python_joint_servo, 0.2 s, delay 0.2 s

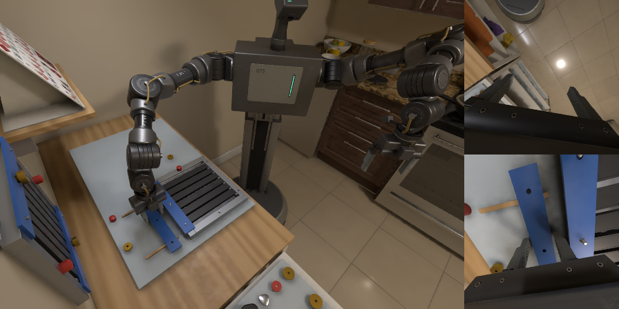R joints 95 35 -122 63 -66 17 75, 616 -417 883, 0 0 -100, -71 70 0, 48. L joints 134 38 -131 102 -73 30 146, 518 345 1119, 0 0 -100, 0 100 0, 110. Torso joints 752. Base. Camera 1080 -122 1621, -75 -3 -66, -8 100 4
right.servo_j([1.660, 0.611, -2.131, 1.102, -1.144, 0.289, 1.311])
right.gripper.move(0.048)
left.servo_j([2.332, 0.660, -2.280, 1.774, -1.268, 0.527, 2.553])
left.gripper.move(0.110)
torso.move(0.752)
base.move(0.000, 0.000, 0.000)

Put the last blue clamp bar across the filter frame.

right.servo_j([1.670, 0.613, -2.130, 1.109, -1.153, 0.290, 1.312])
right.gripper.move(0.030)
left.servo_j([2.332, 0.661, -2.280, 1.775, -1.268, 0.527, 2.554])
base.move(0.000, 0.000, 0.001)
